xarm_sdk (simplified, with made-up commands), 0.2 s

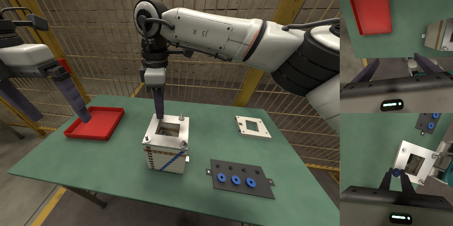R 468 42 207, 0 -1 -100, -100 -2 0, 29. L 373 300 266, 0 0 -100, -1 -100 0, 128. Base. Head 1 41. Camera 154 1 473, 76 1 -65, 2 -100 0
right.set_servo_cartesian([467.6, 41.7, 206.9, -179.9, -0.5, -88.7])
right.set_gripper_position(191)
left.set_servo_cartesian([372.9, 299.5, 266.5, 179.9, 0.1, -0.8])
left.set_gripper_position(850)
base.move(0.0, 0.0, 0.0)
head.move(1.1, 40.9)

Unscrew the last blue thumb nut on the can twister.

right.set_servo_cartesian([467.6, 44.6, 206.9, -180.2, 0.1, -59.7])
right.set_gripper_position(98)
left.set_servo_cartesian([373.2, 300.1, 266.2, 179.9, 0.1, -0.8])
base.move(-0.1, 0.0, 0.0)
